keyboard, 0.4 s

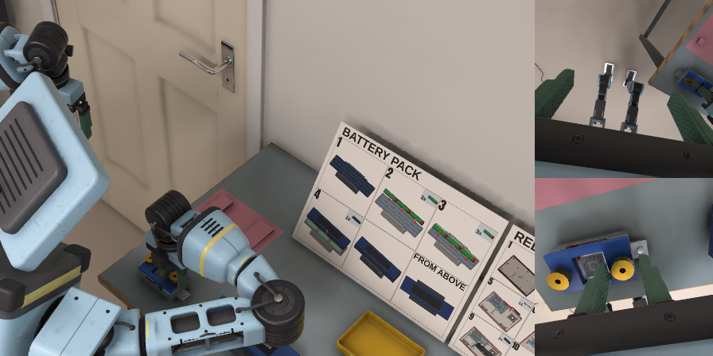R -170 1534 1147, 0 100 0, 75 0 -67, 36. L -404 1284 1350, 0 100 0, 91 0 -42, 110. Base. Camera 2437, 1 73 68, 100 -2 0

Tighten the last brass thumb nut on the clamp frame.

R> q45
